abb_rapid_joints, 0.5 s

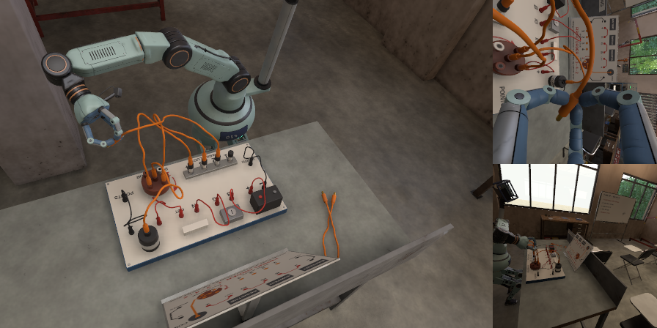R joints 82 42 47 70 104 -55, 311 -527 301, 78 36 -51, 62 -47 62, 12, tips 0 -17 132, 12 7 131, -9 7 131. Torso joints 128. Base. Camera 1004 -530 1047, -52 33 -79, 43 90 10
MoveAbsJ [81.7,41.8,46.6,70.0,103.7,-55.0], vmax, fine, tool0;
g_MoveTo 12.5;
Set_thumb [0.0,-17.1,131.9];
Set_index [11.9,7.4,131.0];
Set_middle [-9.0,7.3,130.6];
Set_torso [128.2];
Set_base [0.0,0.0,0.0];

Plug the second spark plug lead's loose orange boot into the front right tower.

MoveAbsJ [82.6,43.4,71.2,76.6,102.7,-47.7], vmax, fine, tool0;
g_MoveTo 0.3;
Set_thumb [0.0,-4.2,124.5];
Set_index [3.3,-5.1,121.0];
Set_middle [-5.6,-3.3,124.6];
Set_base [0.0,-0.2,0.0];
